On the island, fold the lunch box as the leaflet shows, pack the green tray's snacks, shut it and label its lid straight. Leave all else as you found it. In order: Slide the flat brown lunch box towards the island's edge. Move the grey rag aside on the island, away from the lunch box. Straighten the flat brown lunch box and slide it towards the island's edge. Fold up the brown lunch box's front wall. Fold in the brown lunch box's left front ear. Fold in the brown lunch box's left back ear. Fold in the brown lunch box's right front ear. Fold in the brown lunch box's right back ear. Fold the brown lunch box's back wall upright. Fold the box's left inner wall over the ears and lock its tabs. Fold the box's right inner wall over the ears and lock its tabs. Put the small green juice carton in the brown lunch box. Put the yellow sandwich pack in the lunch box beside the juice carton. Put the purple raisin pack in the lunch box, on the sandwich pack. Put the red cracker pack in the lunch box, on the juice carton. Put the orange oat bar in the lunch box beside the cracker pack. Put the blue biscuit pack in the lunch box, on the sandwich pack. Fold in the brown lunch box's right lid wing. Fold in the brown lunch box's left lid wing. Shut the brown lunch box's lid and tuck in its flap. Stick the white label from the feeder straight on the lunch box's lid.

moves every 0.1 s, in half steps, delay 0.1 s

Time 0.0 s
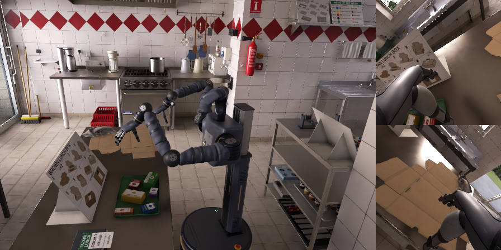C523 R453684699500600500404500471096t515488623i521606624m504606625r487607622l472604602e542624751 L420670591500600500596500529096t515512623i521394624m504394625r487393622l472396602e485678559

hold
R500498500 L500496500
R500490500e500490500 L500490500e500490500
R500480500e500480500 L500482500e500482500
R502472499e500470500 L502472499e500474500
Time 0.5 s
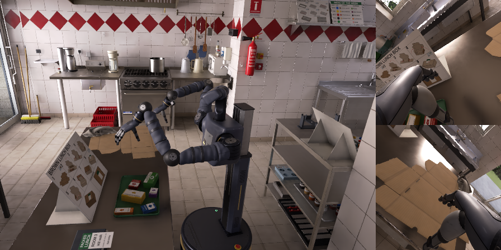C523 R453682699500600500404500471096t515488623i521606624m504606625r487607622l472604602e542622751 L420668591500600500596500529096t515512623i521394624m504394625r487393622l472396602e485676559

R502466499e500464500 L502464499e500466500
R500458500e500460500 L500456500e500456500
R500450500e500460500 L500450500e498450501
R500448500e503460500 L500448500e498450501
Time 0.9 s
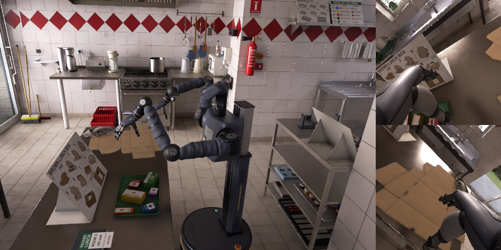C523 R453673699500600500404500471096t515488623i521606624m504606625r487607622l472604602e542614751 L420659591500600500596500529096t515512623i521394624m504394625r487393622l472396602e485667559

R500456500e500460500 L500458500e500458500
R500458500e500460500 L500460500e500460500
R502462499e500460500 L500462500e500462500
R500460500e500460500 L500460500e500460500
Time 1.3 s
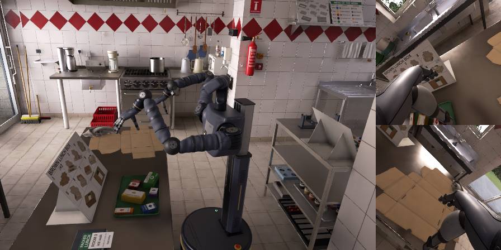C523 R453663699500600500404500471096t515488623i521606624m504606625r487607622l472604602e543605751 L420649591500600500596500529096t515512623i521394624m504394625r487393622l472396602e485657559

R500460500e500460500 L502462499e500462500
R500462500e500460500 L502462499e500462500
R502460499e500460500 L500460500e500460500
R500460500e500460500 L500458500e500460500
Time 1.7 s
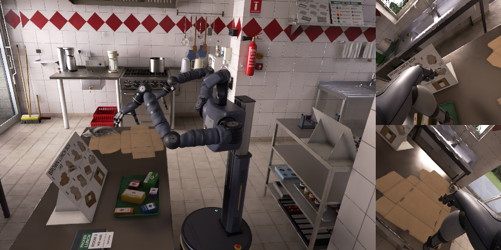C523 R453655699500600500404500471096t515488623i521606624m504606625r487607622l472604602e543597751 L420641591500600500596500529096t515512623i521394624m504394625r487393622l472396602e485649559

R500460500e500460500 L500460500e500460500
R500462500e500460500 L500462500e500462500
R500458500e500460500 L500460500e500460500
R502460499e500460500 L502460499e500460500
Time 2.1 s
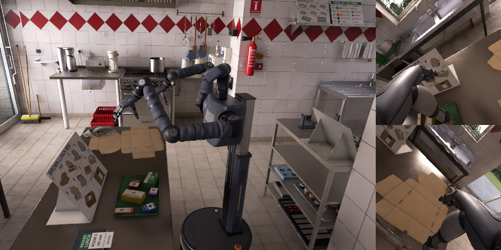C523 R453646699500600500404500471096t515488623i521606624m504606625r487607622l472604602e542588751 L420632591500600500596500529096t515512623i521394624m504394625r487393622l472396602e485640559

R502458499e500460500 L502458499e500460500
R500460500e500460500 L500460500e500460500
R500460500e500460500 L500460500e500460500
R500460500e500460500 L500460500e500460500
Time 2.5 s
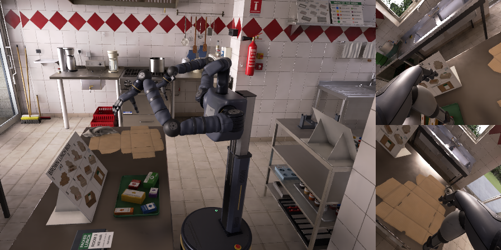C523 R453637699500600500404500471096t515488623i521606624m504606625r487607622l472604602e543579751 L420623591500600500596500529096t515512623i521394624m504394625r487393622l472396602e485632559

R500460500e500460500 L500460500e500460500
R500462500e500460500 L500462500e500462500
R500462500e500460500 L500462500e500462500
R502460499e500460500 L500460500e500460500
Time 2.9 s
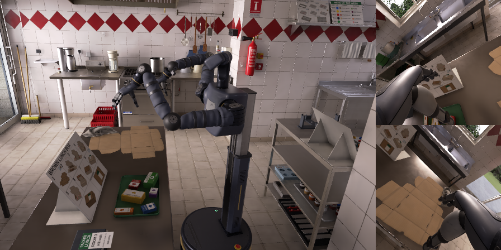C523 R453629699500600500404500471096t515488623i521606624m504606625r487607622l472604602e543571751 L420615591500600500596500529096t515512623i521394624m504394625r487393622l472396602e485623559

R502458499e500460500 L502458499e500460500
R500460500e500460500 L502460499e500460500
R500464500e498460501 L500466500e502464499
R500472500e497458500 L500472500e500470497
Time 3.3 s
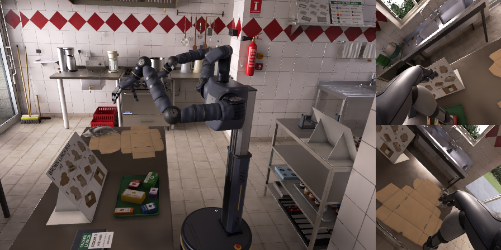C523 R453620699500600500404500471096t515488623i521606624m504606625r487607622l472604602e542562751 L420606591500600500596500529096t515512623i521394624m504394625r487393622l472396602e485615559

R500482500e497472500 L500482500e500480497
Re500488500
hold
hold
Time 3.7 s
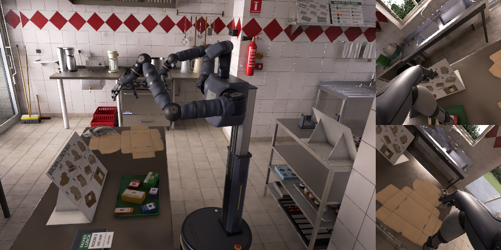C523 R453618699500600500404500471096t515488623i521606624m504606625r487607622l472604602e542558751 L420604591500600500596500529096t515512623i521394624m504394625r487393622l472396602e485612558

hold
L502496499 B500500504
B500500511
B500500522
R499498496 L499500496 B500500532
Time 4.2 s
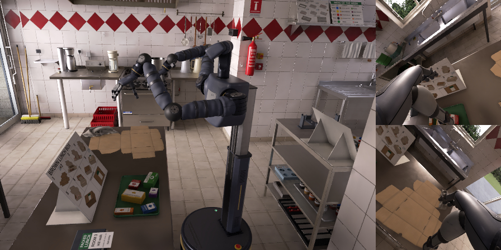C523 R451618696500600500405500468096t515488623i521606624m504606625r487607622l472604602e539558750 L422604587500600500595500532096t515512623i521394624m504394625r487393622l472396602e488612556

B500500541
L501500494 B500500549
R500500497 B500500556
B500500563
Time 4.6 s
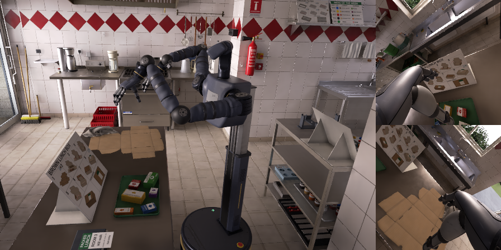C523 R443618679500600500411500455096t515488623i521606624m504606625r487607622l472604602e522558745 L430604566500600500589500545096t515512623i521394624m504394625r487393622l472396602e500612545

B500500569
R500498497 L500500497 B500500574
L502500496 B500500578
B500500580
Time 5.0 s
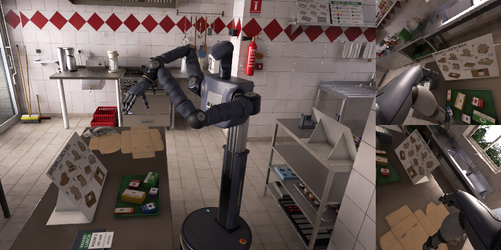C523 R436618651500600500423500437096t515488623i521606624m504606625r487607622l472604602e499558733 L448604538500600500577500563096t515512623i521394624m504394625r487393622l472396602e521612533

B500500582
B500500582
B500500581
B500500578
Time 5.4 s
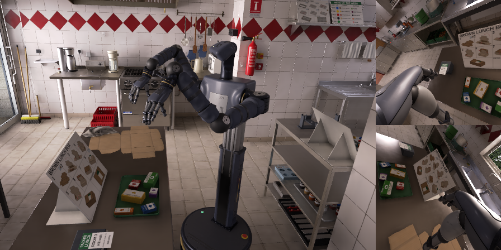C523 R436618619500600500440500420096t515488623i521606624m504606625r487607622l472604602e477558713 L475604512500600500560500580096t515512623i521394624m504394625r487393622l472396602e547612525

B500500575
B500500571
R501500502 B500500566
B500500559
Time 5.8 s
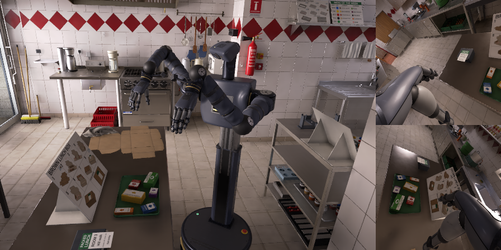C523 R443618591500600500459500409096t515488623i521606624m504606625r487607622l472604602e462558692 L504604495500600500541500591096t515512623i521394624m504394625r487393622l472396602e571612523

L500498503 B500500551
B500500542
L497498502 B500500534
R498500504 B500500525
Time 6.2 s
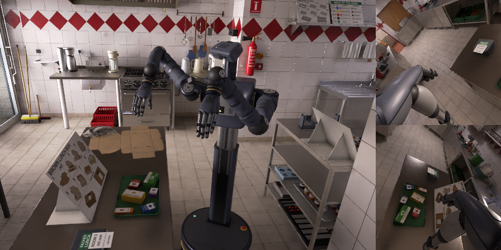C523 R450618575500600500471500404096t515488623i521606624m504606625r487607622l472604602e456558678 L523604488500600500529500596096t515512623i521394624m504394625r487393622l472396602e585612525

B500500515
L497500502 B499500505
B492500495
B481500485
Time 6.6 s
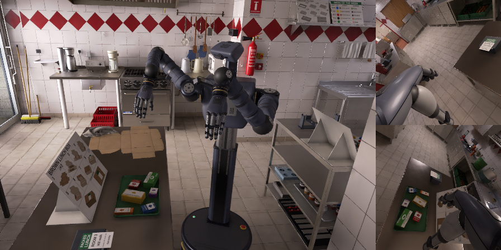C523 R451619573500600500474500404096t515488623i521606624m504606625r487607622l472604602e455558677 L526605488500600500526500596096t515512623i521394624m504394625r487393622l472396602e588612527

B468501475
R501496516 B457501466
B448502460
R504496512 L502494510 B441503455
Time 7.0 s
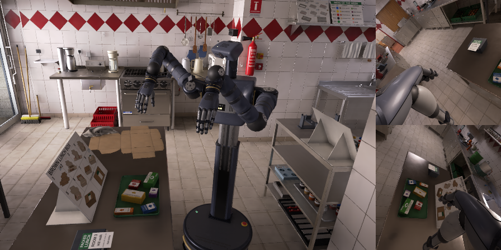C523 R451619601500600500465500406096t515488623i521606624m504606625r487607622l472604602e465558704 L517604509500600500535500594096t515512623i521394624m504394625r487393622l472396602e583612542

L501498504 B436503452
B435503453
B437503455
B442502457
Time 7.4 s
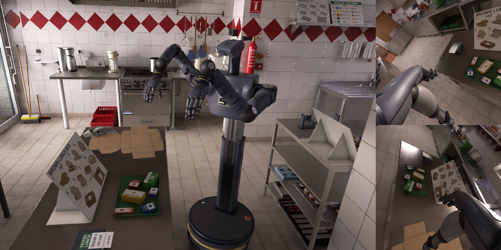C523 R457618645500600500452500413096t515488623i521606624m504606625r487607622l472604602e485558744 L508604544500600500548500587096t515512623i521394624m504394625r487393622l472396602e578612566

L502500496 B449502463
B459502469
B470501478
B482501489
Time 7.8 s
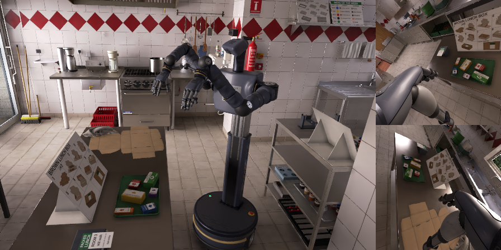C523 R464618672500600499444499417096t515488623i521606624m504606625r487607622l472604602e499558765 L506603567500600499556501583096t515512623i521394624m504394625r487393622l472396602e577612580

R496502488 L498506487 B494500495
B501500490
B504500479
B505500465
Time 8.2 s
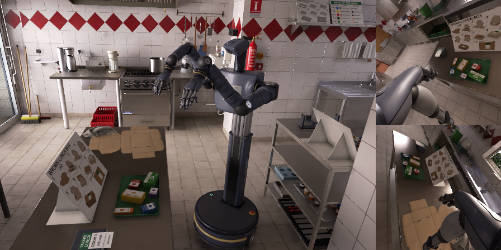C523 R464618677500600500441500419096t515488623i521606624m504606625r487607622l472604602e504558772 L503604570500600500559500581096t515512623i521394624m504394625r487393622l472396602e574612584

R499500508 L497496510 B507500454
L498496511 B508500444
R499500506 B509500436
L499502498 B510500430
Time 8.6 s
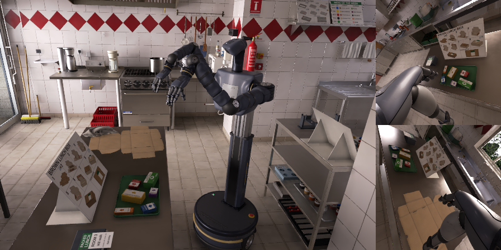C523 R461618696500600500429500430096t515488623i521606624m504606625r487607622l472604602e516558783 L482604585500600500571500570096t515512623i521394624m504394625r487393622l472396602e555612586

B512500425
L500500500 B512500422
B512500420
L501498504 B512499421
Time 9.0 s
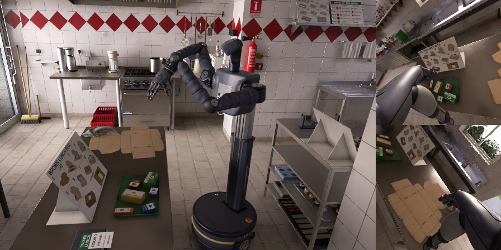C523 R461618722500600500415500447096t515488623i521606624m504606625r487607622l472604602e535558795 L457604608500600500585500553096t515512623i521394624m504394625r487393622l472396602e529612594

B511500424
B510500429
R503498498 B509500437
B509500445
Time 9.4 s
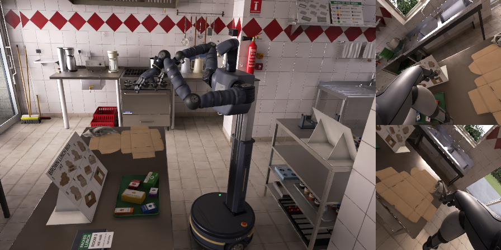C523 R467618746500600500406500466096t515488623i521606624m504606625r487607622l472604602e554559801 L440604636500600500594500534096t515512623i521394624m504394625r487393622l472396602e507612607

B507500455
L500500497 B505500466
R499500498 L502500496 B503500480
R500498497 B502500492
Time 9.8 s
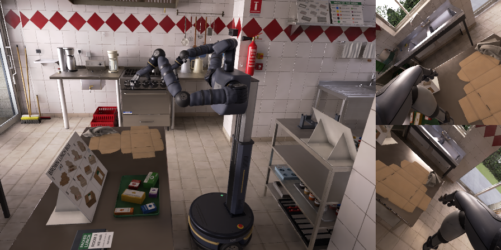C523 R472618758500600500403500476096t515488623i521606624m504606625r487607622l472604602e565558803 L433604651500600500597500524096t515512623i521394624m504394625r487393622l472396602e496612615

R501498494 L503500493
hold
hold
hold
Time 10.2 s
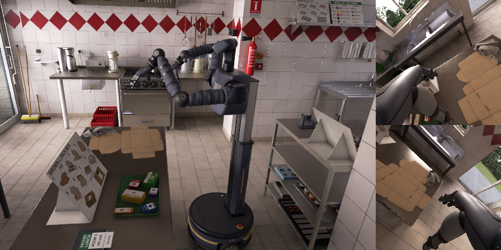C523 R472618757500600500403500477096t515488623i521606624m504606625r487607622l472604602e564558803 L433604650500600500597500523096t515512623i521394624m504394625r487393622l472396602e496612614

hold
R460490506495494511500r500498500l500499501 L493524497500502503500r500502500l500501501e505512479
R419480510490486521500t500506502i500497501m500498500r500495500l500497502 L486548490499504506500t500494502i500503501m500502500r500505500l500503502e509516457
R401482516490486524500t500503501m500497500r500497500l500498501 L479560488499504506500t500497501m500503500r500503500l500502501e512514448
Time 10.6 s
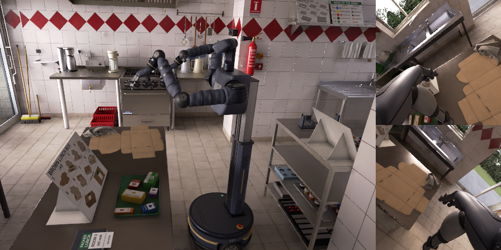C523 R464616758493600496404492472096t515489623i521605624m504606625r488604622l472603603e559562806 L432609649498600499598502522096t515511623i521395624m504394625r488396622l472397603e497614610

R399488517490488524500t500506502i500497501r500496500l500497502 L479560490501504504500t500494502i500503501r500504500l500503502e513512452
R402494520490490524500t500517503i500490502m500493500r500497500l500497501 L481558491501502504500t500483503i500510502m500507500r500503500e512508458
R407498524490492524500t500504500i500495500m500495500r500495500l500497502 L483556493499504506500t500496500i500505500m500505500r500505500l500503501e513506459
R407506524490494524500t500500499i500497499m500495500r500496500l500499501 L484556491499504506500t500500499i500503499m500505500e514504461
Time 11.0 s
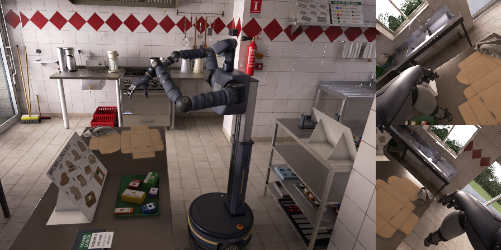C523 R442614762477596488410474466080t515502626i521596626m504599625r488599622l472598605e546574813 L427622648494600499598506519080t515498626i521404626m504401625r488401622l472401605e500616600

R407516521490494521500t500496499i500502499m500499500r500495500l500497502 L483558490501504504500t500500499i500499500m500502500r500505500l500503502e513510469
R408528518494496519500t500512501i500494501m500495500 L480558489502504506500t500484501i500508501m500506500r500503500e513524476
R409538517493498517500t500503499i500495500m500495500r500495500l500496502 L480558489500504507500t500498499i500504500r500504500l500503502
R415546515493500515500m500495500 L483556490499504506500t500502499i500501499m500504500r500503500
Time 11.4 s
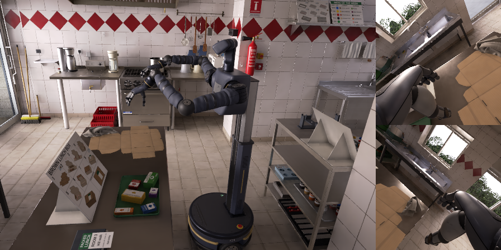C523 R421620766464591480416459465073t515505626i521592626m504594625r488594622l472595607e532593815 L423634645490599499598510517069t515492626i521409626m504407625r488405622l472404607e503620595

R424552514495502513500t500498499i500498499m500495500r500495500l501497501e435656484 L484554491499504506500t500504499i500500499m500504500r500504500l500503501
R428560509497504510500t500503500i500499500m500498500l501497501e439628469 L484554491t500501500i500500499m500501500r500503500l500503501
R428566499499502508500t500513500i500494500m500496500r500496500l500496501 L483556490499502506500t500491500i500503500m500502500r500505500l500503501
R432576489500502507500t500504500i500496500m500496500 L482560488500504507500t500500499m500502500r500502500
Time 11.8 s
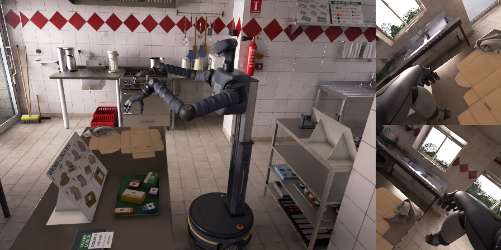C523 R405632768458588478418452467067t515507625i521589625m504590625r488588622l473591609e518622810 L419646644486599498598514514071t515495625i521409625m504409625r488410622l473411609e505627594

R437582483499502506500t500508500i500494500m500496500r500496500l500496501 L482560485500504507500t500498500i500504500r500505500l500502500
R446584479t500499500i500498500r500498500 L484558487499504506500t500488500i500510500m500506500r500503500
R452586477501502502500t500504500i500498500r500496500l500496500 L484560491499504506500t500495500i500505500m500505500r500505500l499501499
R459588473t501511499i500494500m500496500 L485562493499504506500i500504500m500505500l499498499
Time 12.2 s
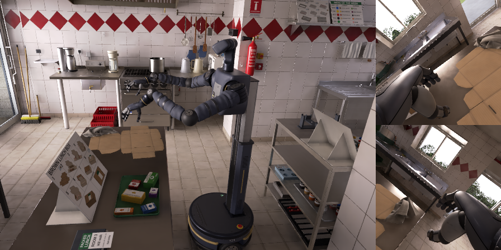C523 R393651763456587478419451468059t515512625i521584625m504586625r488585622l473586609e509636800 L415659641482598499598518511055t515486625i521417625m504415625r488415622l473417611e508634593

R465588468503500500500t500502500i500496500m500495500r500496500l500497500 L484562491500504507500t500498500i500503500m500502500r500505500l499501498
R471588462503500498500m500495500 L481564491500504507500t500499500i500502500m500502500r500502500l499497499e510522500
R475588457503500498500t499497500i500498500m500498500r500498500l500497500 L483570490500504507500t500497500i500502500r500504500l499501498
R480588453503498498500t500502500i500499500r500498500 L483572490500504507500t501487498i500507499m500505499l500503499
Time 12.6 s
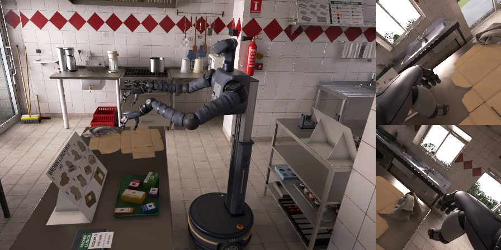C523 R386670755457588479418452467051t515515624i521580625m504581625r488581622l473582609e503645790 L411673640477597499597523508052t515486625i521419625m504417625r488419622l472416610e511639593

R484586450505498497500t500508499i500496500m500499500r500496500l500497500 L483578490499504508500t500496500i500505500m500505500r500504500l500502499
R489584446505498497500t501500500i500499500 L483580493499506508500m500505500r500503500l500503500
R495586440504496495500t500507499i500495499m500496499r500496500l500497500 L485584493499506508500t500499500i500501500m500501500l500503500
R498582438505496494500t500499500i500498500m500498500r500498500l500499500 L490580492499504508500t500492499i500504500m500501500
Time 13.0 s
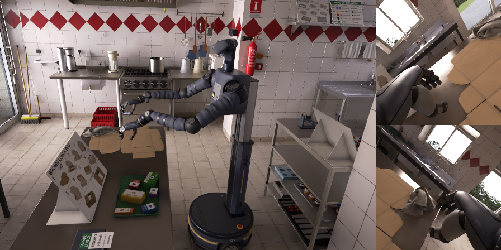C523 R383689744460590481418456464044t515519624i521577625m504579625r488577622l472579609e499652779 L407691638472596499596528504042t515480624i521424625m504423625r488423622l472421609e513647596

R502578437505494494500t500501500l500499500 L494572495t500501500i500501500r500501500
R503550459t500508499i500496500m500498500l500499500 L496546498501502504500i500499500m500502500e504512512
R503520483t500499500i501500500m499500500
Rt500496501i500501500m500497500 L502500499
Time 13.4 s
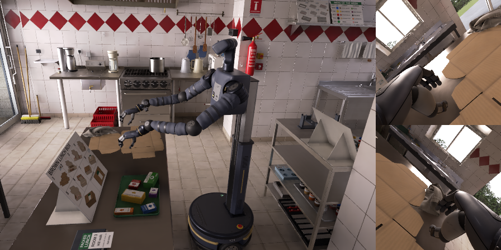C523 R384701735463591482418459461036t515524624i521573625m504577625r488576622l472578609e497655772 L406701637469595499595531502041t515480624i521425625m504424625r488424622l473422609e514650599

hold
hold
hold
hold
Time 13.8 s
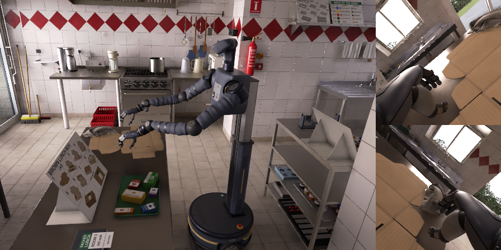C523 R384700735463591482418459461042t515518625i521575625m504575625r488576622l472578609e497655772 L406701637469595499595531502041t515481624i521425625m504424625r488424622l473422609e514650599

L499498498
hold
hold
hold
R498520501 L498522501
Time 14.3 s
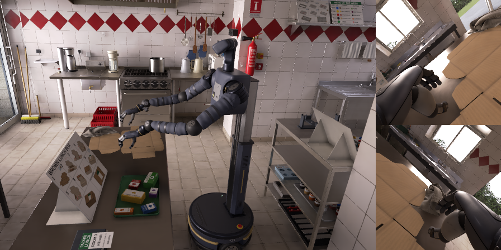C523 R384700735463591482418459461042t515518625i521575625m504575625r488576622l472578609e497655772 L406701637469595499595531502041t515481624i521425625m504424625r488424622l473422609e514650599

R500540503 L498542501
R501546502 L500546503
R501538502 L500536503
R502528499 L500526503
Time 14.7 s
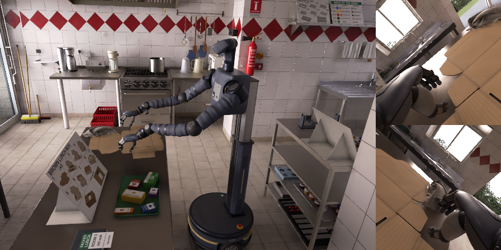C523 R384707735463591482418459461042t515518625i521575625m504575625r488576622l472578609e497657769 L406708637469595499595531502041t515481624i521425625m504424625r488424622l473422609e514652602

R503520498 L502520503
R509512496 L507512507
R516510491 L513510505
R525508473 L522508487t501504501
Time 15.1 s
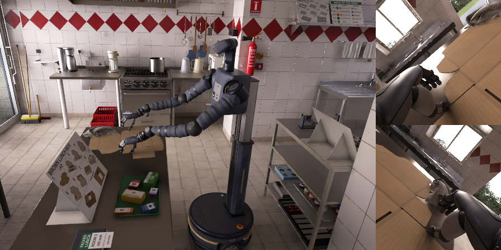C523 R385711735463591482418459461039t514521624i521575625m504575625r488576622l472578609e498659768 L406711638469595499595531502038t514478624i521425625m504424625r488424622l473422609e515654604

R532508455t501496500 L531506461
R543506443t502494500 L540506445t499507501
R547506438 L545508439t498508501e537504435
R548506447t503493501 L545508446t498508501
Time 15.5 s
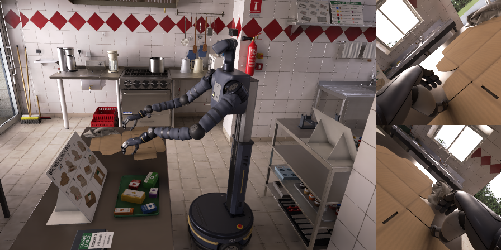C523 R392711726463591482418459461039t513521624i521575625m504575625r488576622l472578609e504663770 L413711631468595499595532502038t517478624i521425625m504424625r488424622l473422609e522656593

R550508460t503494501 L545508459t498508500
R553508478t503494501 L540508474t497509500
R554508489t504494501 L539508485
R553508502t503493501 L537508496
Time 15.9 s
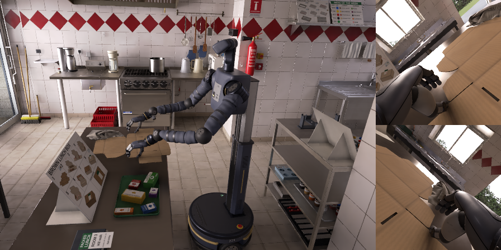C523 R402711719463591482418459461040t514520624i521575625m504575625r488576622l472578609e513669770 L422711623468595500595532503040t515480624i521425625m504424625r488424622l473422609e530657584

R553508509 L535508505t498508501
R552508512t501492501 L533508509t499508501
R551508513 L532508511
R549508514t500492501 L533510509t501508501
